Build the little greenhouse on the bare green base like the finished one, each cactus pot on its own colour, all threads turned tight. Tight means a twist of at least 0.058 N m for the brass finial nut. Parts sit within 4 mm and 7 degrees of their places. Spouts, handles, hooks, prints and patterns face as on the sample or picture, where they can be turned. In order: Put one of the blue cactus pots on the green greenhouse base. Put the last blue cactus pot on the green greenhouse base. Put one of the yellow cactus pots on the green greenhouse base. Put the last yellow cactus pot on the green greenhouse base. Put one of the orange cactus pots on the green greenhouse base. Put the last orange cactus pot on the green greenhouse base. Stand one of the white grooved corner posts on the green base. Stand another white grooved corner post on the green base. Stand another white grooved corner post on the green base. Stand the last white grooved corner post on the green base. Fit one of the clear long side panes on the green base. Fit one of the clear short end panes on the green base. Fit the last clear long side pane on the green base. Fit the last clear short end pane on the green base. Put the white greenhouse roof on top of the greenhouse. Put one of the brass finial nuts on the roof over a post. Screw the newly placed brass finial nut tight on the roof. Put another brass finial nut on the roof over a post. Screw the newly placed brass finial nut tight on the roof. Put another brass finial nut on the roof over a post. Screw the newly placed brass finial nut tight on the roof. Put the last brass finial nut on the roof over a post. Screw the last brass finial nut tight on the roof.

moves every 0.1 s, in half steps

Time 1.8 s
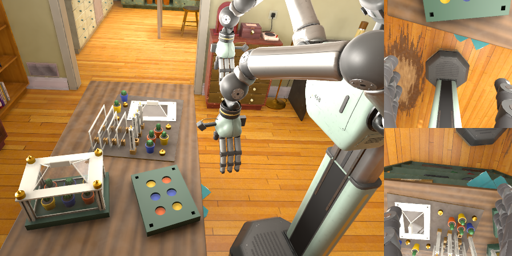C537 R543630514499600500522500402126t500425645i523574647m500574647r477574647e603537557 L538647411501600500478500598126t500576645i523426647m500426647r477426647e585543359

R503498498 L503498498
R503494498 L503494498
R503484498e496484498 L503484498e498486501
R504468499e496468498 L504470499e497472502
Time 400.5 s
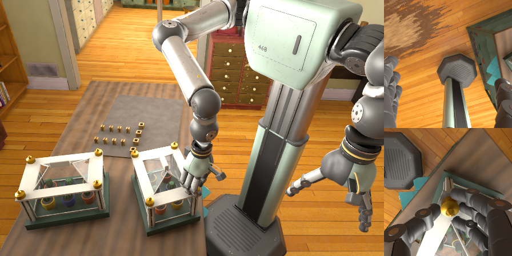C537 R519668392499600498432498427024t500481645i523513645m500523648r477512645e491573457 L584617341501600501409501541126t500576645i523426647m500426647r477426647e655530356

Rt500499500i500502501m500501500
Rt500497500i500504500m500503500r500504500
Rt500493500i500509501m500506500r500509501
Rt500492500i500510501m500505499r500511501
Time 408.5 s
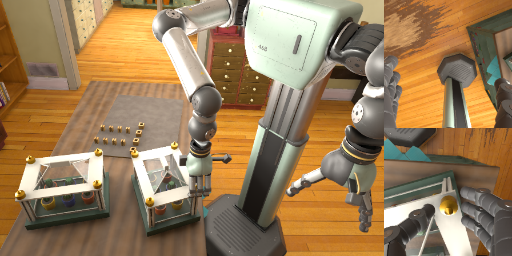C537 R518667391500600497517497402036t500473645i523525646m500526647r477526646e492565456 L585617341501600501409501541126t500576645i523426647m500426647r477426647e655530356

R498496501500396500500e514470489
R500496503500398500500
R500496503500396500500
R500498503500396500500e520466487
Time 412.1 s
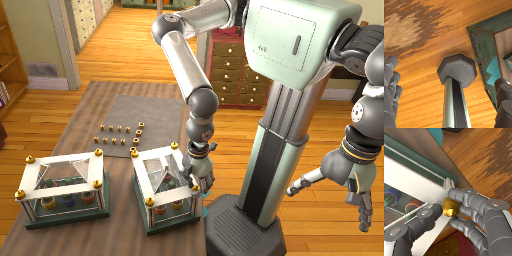C537 R518668392502600498584497445021t500484644i523509644m500522647r477510645e491568456 L584617341501600501409501541126t500576645i523426647m500426647r477426647e655530356

R502498506500604500500t500506498e500500497
R502498503500604500500t500505498i500501500m500490497r500501500e502504499
R502498503500602500500t500504499m500491498r500501500e503502498
R501498504500602500500i500501500m500490497e503500498
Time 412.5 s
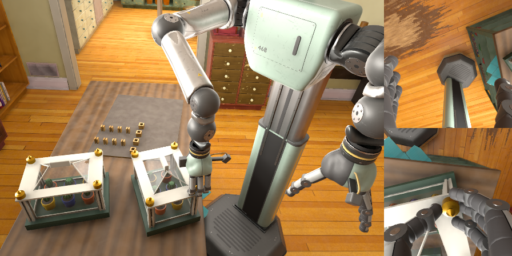C537 R518668392501600498512498401022t500483644i523511645m500522647r477511645e491568456 L584617341501600501409501541126t500576645i523426647m500426647r477426647e655530356

R501498504498604501500t500505498e503498495
R502498503500604500500t500504499m500494499e505504493
R501498502500602500500t500501500m500499500
R501498502500588500500t500499500m500501500
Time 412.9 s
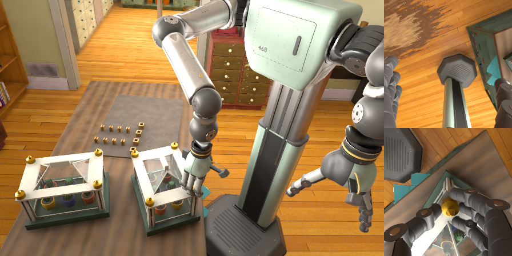C537 R519668392500600498440498420023t500482645i523511645m500522648r477511645e491570456 L585617341501600501409501541126t500576645i523426647m500426647r477426647e655530356

R500500503500548500500i500501500m500501500r500501500
R500500503500514500500m500501500r500502500
Rt500499500i500502500m500502500r500502500
Rt500496499i500505500m500505499r500505500
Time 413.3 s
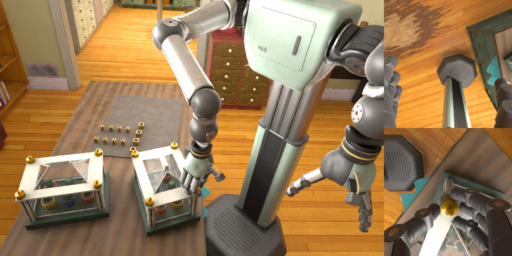C537 R519668392500600498430498429026t500480645i523512645m500524648r477513645e491572456 L584617341501600501409501541126t500576645i523426647m500426647r477426647e655530356

Rt500491500i500512501m500507500r500511501
Ri500512501m500505499r500511501
Rt500495500i500509501m500501499
R501498504500492500500m500498499r500504500
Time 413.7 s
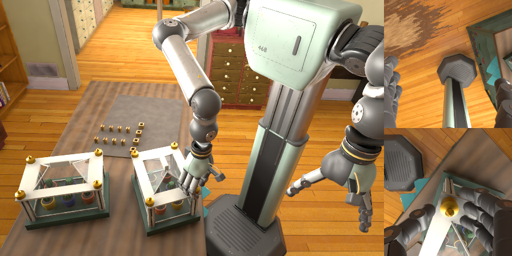C537 R519668392500600498431498428038t500473645i523524646m500529646r477524646e491572456 L584617341501600501409501541126t500576645i523426647m500426647r477426647e655530356

R500496503500456500500m500497500r500502500
R500494503500416500500e505474496
R500494503500396500500
R500494503500394500500
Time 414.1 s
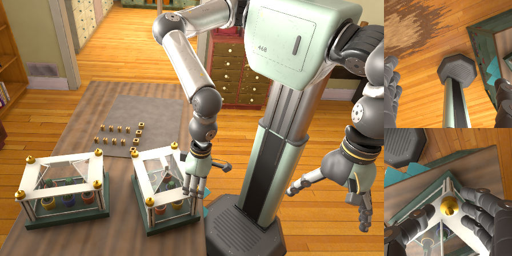C537 R519668392500600498485498401036t500473645i523525646m500526647r477525646e492567456 L584617341501600501409501541126t500576645i523426647m500426647r477426647e655530356

R498494501499394498500e507464492
R497494502499394498500
R497496502498394501500
R500498503498392501500
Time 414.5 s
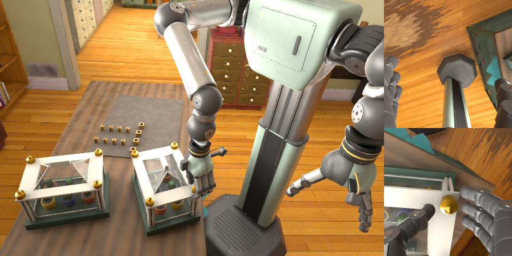C537 R518667391501600497561497420036t500473645i523525646m500526647r477525646e493560454 L584617341501600501409501541126t500576645i523426647m500426647r477426647e655530356

R500498503500394500500e520466487
R498498501500394500500
R500498503500394500500
R501498502500394500500
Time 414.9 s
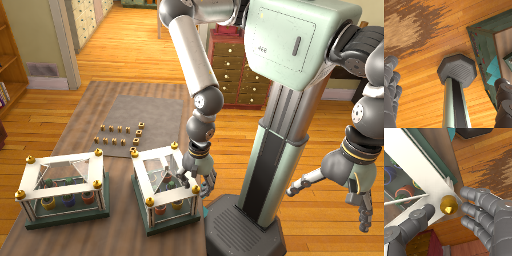C537 R518667391502600499598498478036t500473645i523525646m500526647r477525646e497553452 L585617341501600501409501541126t500576645i523426647m500426647r477426647e655530356

R500498503500394500500e513494490
R501498502500394500500e507506492
R502500503500394500500e505510493
R501500502500394500500e505508496
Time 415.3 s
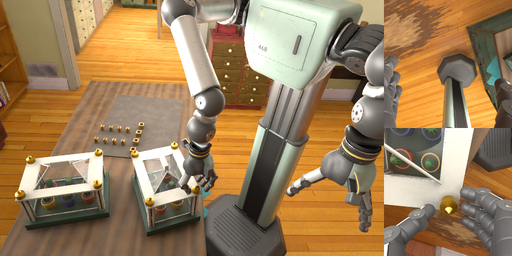C537 R518667391502600500577498563036t500473645i523525646m500526647r477525646e499552451 L584617341501600501409501541126t500576645i523426647m500426647r477426647e654530356

R502500503500394500500e505506496
R502498503500394500500e506502495
R502498503500394500500e506500495
R501498504500394500500e503504498
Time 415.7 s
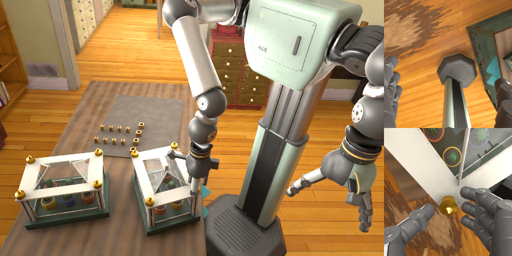C537 R519667391501600501519499598036t500473645i523525646m500526647r477525646e500552450 L585617341501600501409501541126t500576645i523426647m500426647r477426647e655530356

R502498503500394500500e502504499
R502500503500394500500e503502498
R501500504500394500500e503502498
R501502504500392500500e497508500
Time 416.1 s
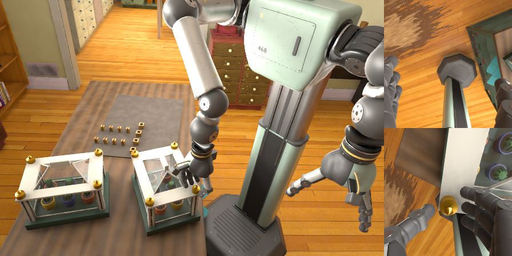C537 R519668391499600501443499582036t500473645i523525646m500526647r477525646e500553450 L584617341501600501409501541126t500576645i523426647m500426647r477426647e655530356

R501502504500394500500e497510500
R501502504500392500500t500501500i500499500m500498500r500499500
R501502504500392500500t500505500i500496500m500495500r500496500e502500499
R501500504500402500500t500508500i500492500m500492500r500492500
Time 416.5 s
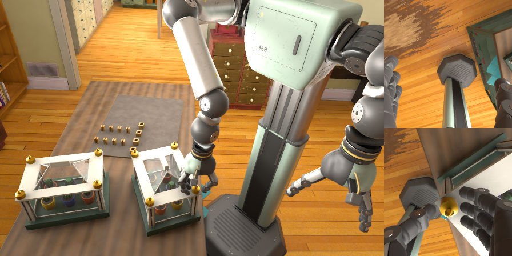C537 R519668391499600500400499506031t500475645i523523646m500523647r477523646e500553450 L585617341501600501409501541126t500576645i523426647m500426647r477426647e655530356

R501500504499444498500t500510500i500490500m500490500r500490500
R502498503499486498500t500504499i500498500m500498499r500499500
Rt500508497i500498499m500496498r500498499
Rt500513494i500496498m500492497r500496498
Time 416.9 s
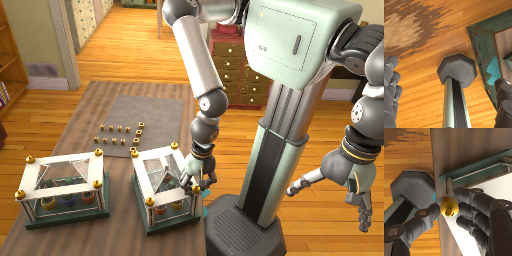C537 R519669391499600499400499492022t500481644i523517646m500521647r477518646e500552450 L584617341501600501409501541126t500576645i523426647m500426647r477426647e655530356

Rt500514494i500494498m500490497r500494498
Rt500515494i500493498m500486496r500493498
hold
Rt500513495i500496499m500484495r500496499
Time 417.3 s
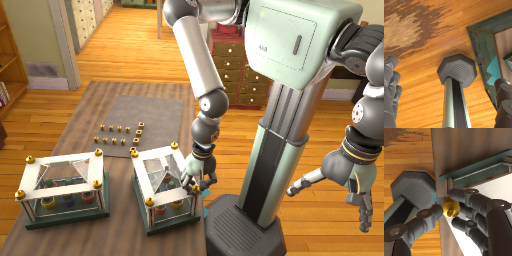C537 R520669391499600499400499492020t500484643i523511644m500522647r477511644e500552450 L585617341501600501409501541126t500576645i523426647m500426647r477426647e655530356

R497496502500516503500m500483495
R498496501500542503500t500513495
R501498502501558504500i500499500r500499500
R501498502501560504500i500499500m500482495r500499500
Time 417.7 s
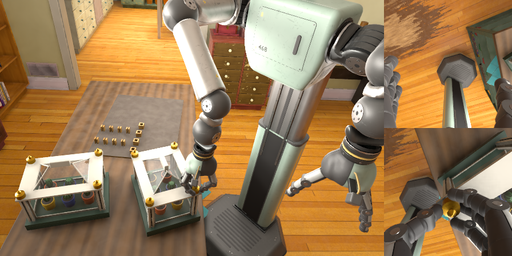C537 R520669391497600500403497524020t500485643i523508643m500522647r477509643e500554450 L585617341501600501409501541126t500576645i523426647m500426647r477426647e655530356

R501498502501558504500m500482494
R501498502501558504500t500513495i500499500m500481494r500499500
R500498500502558503500
R498498501501558502500
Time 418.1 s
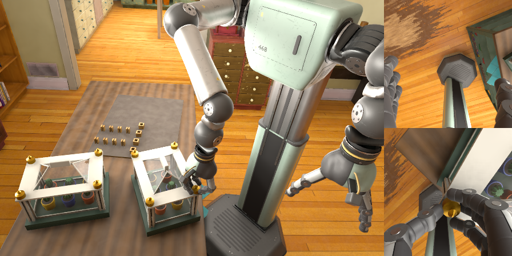C537 R520669390496600504422494563020t500486643i523508643m500523648r477508643e500559449 L585617341501600501409501541126t500576645i523426647m500426647r477426647e654530356

R498498501501558502500
R497498502500558500500i500499500m500479493r500499500
R497498502500558500500
R497498502500558500500
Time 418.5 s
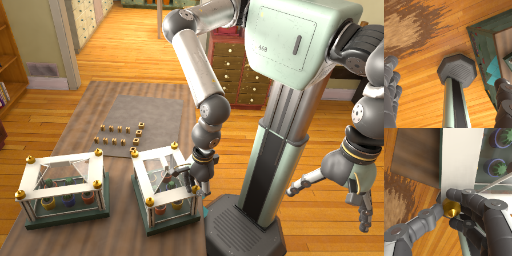C537 R519669390498600506456494590019t500486643i523507643m500523648r477507643e499563449 L585617341501600501409501541126t500576645i523426647m500426647r477426647e655530356

R498498504500558500500
R498496504500558500500
R498498504501558502500e506504498
R498498504501558502500
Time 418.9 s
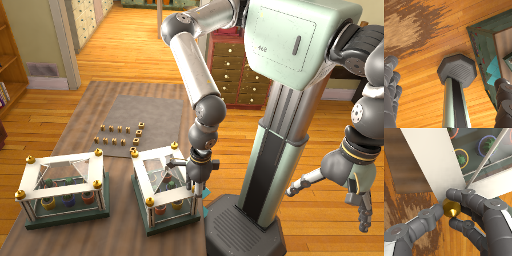C537 R519669390500600506499494600019t500486643i523507643m500522648r477507643e499566450 L584617341501600501409501541126t500576645i523426647m500426647r477426647e655530356

R498496504500558500500
R497496505500558500500e497504502
R497496505500558500500e498496501
R498496507500558500500
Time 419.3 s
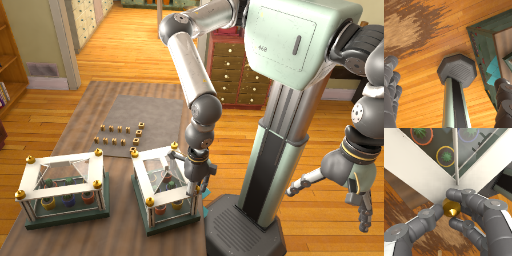C537 R518669390503600506541494591019t500486643i523507643m500522648r477507643e497566451 L584617341501600501409501541126t500576645i523426647m500426647r477426647e655530356

R498496507500558500500t500512496i500499500m500478492r500499500
R498498507500558500500e494500502
R499498506500558500500
R499496506500558500500
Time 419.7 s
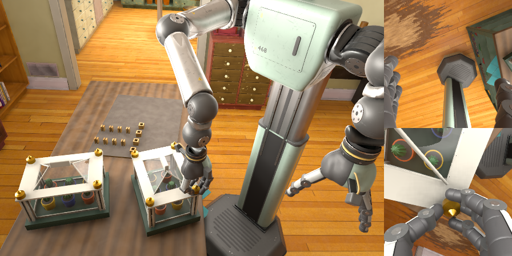C537 R517669390506600504576493565020t500485644i523506643m500522648r477506643e495567453 L585617341501600501409501541126t500576645i523426647m500426647r477426647e655530356

R498498507502558499500t500514495m500477492r500499500e493512508
R498498507502558499500e495500504
R501496507500558500500
R501496507500558500500
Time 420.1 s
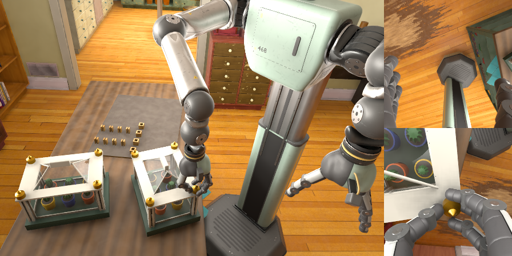C537 R517669391507600501596493526019t500486644i523506643m500523648r477506643e492569455 L584617341501600501409501541126t500576645i523426647m500426647r477426647e655530356

R501498507500558500500e492514509
R502498509500558500500
R502498509500550500500e495500507
R502498506499534498500e497490500
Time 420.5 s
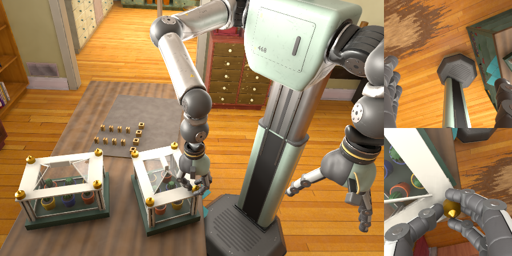C537 R517669392507600499599493491019t500486644i523506643m500523649r477506643e490570458 L584617341501600501409501541126t500576645i523426647m500426647r477426647e655530356

R501498502500496500500e506502495
Re508510494
hold
hold
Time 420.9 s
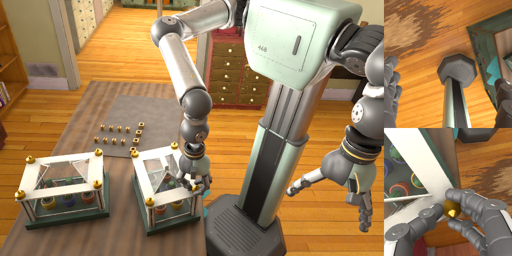C537 R517669391507600499599493492019t500486644i523506643m500523649r477505643e490570457 L585617341501600501409501541126t500576645i523426647m500426647r477426647e655530356

hold
R501496504497516500500
R499496506497534500500e492500506
R499496506499542498500e494496505
